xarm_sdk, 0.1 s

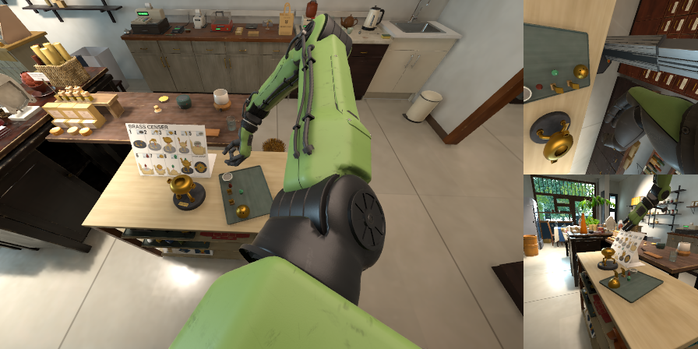R 450 -383 332, 69 52 -50, -72 45 -53, 20, tips 15 30 124, 24 65 126, 6 65 126, -10 40 66. Base. Head -58 54. Camera 89 -63 847, 31 -50 -81, -85 -53 0
arm.set_servo_cartesian([449.9, -382.8, 331.8, -133.6, 43.5, -86.4])
arm.set_gripper_position(176)
arm.move_thumb(14.9, 29.7, 124.1)
arm.move_index(23.5, 64.6, 125.6)
arm.move_middle(6.0, 64.6, 125.5)
arm.move_ring(-10.0, 40.1, 66.0)
base.move(0.0, 0.0, 0.0)
head.move(-58.0, 53.9)

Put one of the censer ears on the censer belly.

arm.set_servo_cartesian([449.8, -383.0, 318.7, -133.6, 43.6, -86.4])
arm.set_gripper_position(173)
arm.move_thumb(14.8, 29.4, 124.1)
arm.move_index(23.5, 64.6, 125.0)
arm.move_middle(6.0, 64.5, 125.1)
arm.move_ring(-10.0, 40.0, 65.3)
head.move(-57.8, 54.0)
